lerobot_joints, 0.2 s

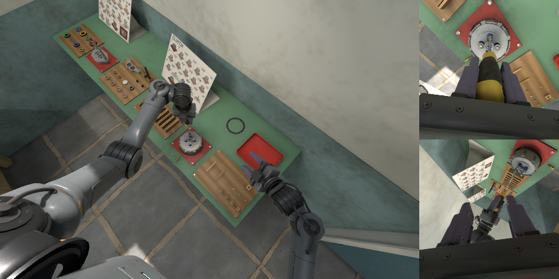R joints -1 6 -12 101 -52 -34 -34, 467 6 1133, 45 72 -54, -79 4 -61, 52. L joints 28 14 9 58 -72 -82 -96, 531 352 1034, 0 2 -100, 44 -90 -2, 32. Torso joints 729. Base. Head 31 67. Camera 210 30 1838, 34 20 -92, 52 -86 0
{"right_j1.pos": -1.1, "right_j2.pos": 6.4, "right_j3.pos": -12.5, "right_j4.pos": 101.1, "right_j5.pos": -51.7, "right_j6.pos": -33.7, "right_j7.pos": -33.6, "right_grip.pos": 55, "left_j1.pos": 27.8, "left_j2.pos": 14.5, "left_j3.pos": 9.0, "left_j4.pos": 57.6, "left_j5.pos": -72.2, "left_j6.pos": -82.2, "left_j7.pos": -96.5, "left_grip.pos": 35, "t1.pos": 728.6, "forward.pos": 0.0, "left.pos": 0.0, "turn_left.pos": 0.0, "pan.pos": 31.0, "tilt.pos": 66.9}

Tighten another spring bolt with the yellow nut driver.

{"right_j1.pos": -1.1, "right_j2.pos": 6.4, "right_j3.pos": -12.5, "right_j4.pos": 101.0, "right_j5.pos": -51.7, "right_j6.pos": -33.7, "right_j7.pos": -33.6, "right_grip.pos": 55, "left_j1.pos": 27.3, "left_j2.pos": 12.5, "left_j3.pos": 12.8, "left_j4.pos": 58.9, "left_j5.pos": -70.4, "left_j6.pos": -85.4, "left_j7.pos": -97.1, "left_grip.pos": 0, "t1.pos": 729.0, "forward.pos": 0.0, "left.pos": 0.1, "turn_left.pos": 0.0, "pan.pos": 30.9, "tilt.pos": 66.9}
